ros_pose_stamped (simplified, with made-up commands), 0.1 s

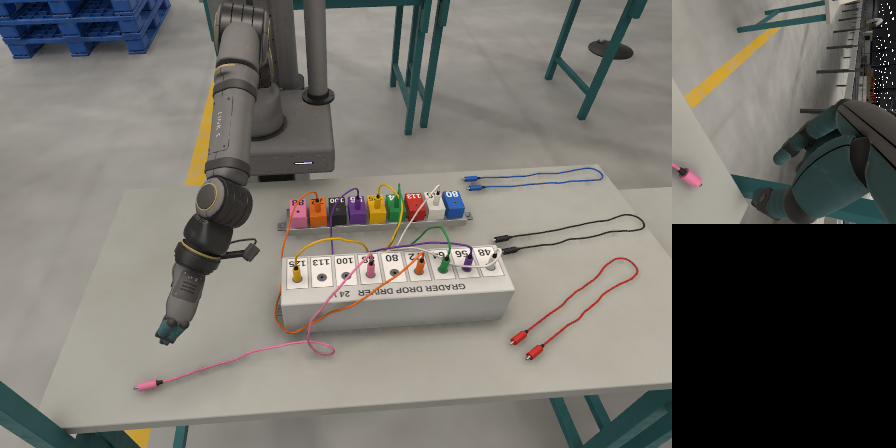R 657 -97 156, -3 -57 -82, 100 -8 2, 14, tips 13 21 104, 13 58 106, 6 36 62. Base. Camera 1026 144 748, -69 4 -72, 6 100 -1
pose: {position: {x: 0.6568, y: -0.0971, z: 0.1564}, orientation: {x: 0.704, y: 0.644, z: -0.214, w: 0.209}}
gripper: {position: 0.0138}
thumb: {thumb_x: 0.0127, thumb_y: 0.0210, thumb_z: 0.1042}
index: {index_x: 0.0131, index_y: 0.0585, index_z: 0.1057}
middle: {middle_x: 0.0056, middle_y: 0.0362, middle_z: 0.0619}
base: {forward: 0.0000, left: 0.0000, turn_left: 0.000}

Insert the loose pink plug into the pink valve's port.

pose: {position: {x: 0.6657, y: -0.1199, z: 0.0991}, orientation: {x: 0.629, y: 0.691, z: -0.230, w: 0.273}}
gripper: {position: 0.0142}
thumb: {thumb_x: 0.0129, thumb_y: 0.0210, thumb_z: 0.1042}
index: {index_x: 0.0130, index_y: 0.0583, index_z: 0.1057}
middle: {middle_x: 0.0047, middle_y: 0.0371, middle_z: 0.0612}
base: {forward: 0.0000, left: -0.0001, turn_left: 0.000}
